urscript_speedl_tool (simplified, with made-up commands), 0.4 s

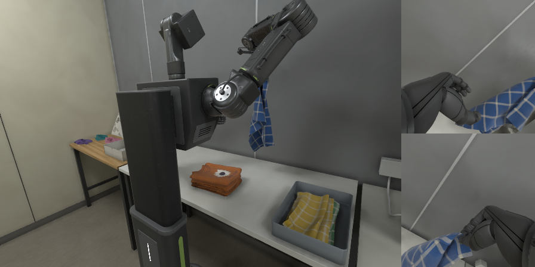R 326 -25 1032, 13 98 11, 74 -17 65, 0, tips 14 28 105, 18 40 105, 4 41 107, -10 38 102, -23 40 91. L 117 217 1158, 78 0 -62, -62 0 -78, 42, tips 13 -12 105, 17 -66 105, 3 -67 105, -11 -67 102, -23 -69 92. Base. Camera 547, -2 25 97, 100 6 0

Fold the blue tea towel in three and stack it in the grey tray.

right: speedl(in_tool([0.000, 0.000, 0.000, 0.00, 0.00, 0.00]), a=5)
right: rq_move(255)
right: set_thumb([0.000, 0.000, 0.000])
right: set_index([0.000, 0.000, 0.000])
right: set_middle([0.000, 0.000, 0.000])
right: set_ring([0.000, 0.000, 0.000])
right: set_little([0.000, 0.000, 0.000])
left: speedl(in_tool([0.000, 0.000, 0.000, 0.00, 0.00, 0.00]), a=5)
left: rq_move(122)
left: set_thumb([0.000, 0.000, 0.000])
left: set_index([0.000, 0.000, 0.000])
left: set_middle([0.000, 0.000, 0.000])
left: set_ring([0.000, 0.000, 0.000])
left: set_little([0.000, 0.000, 0.000])
set_base([0.000, 0.000, 0.000])
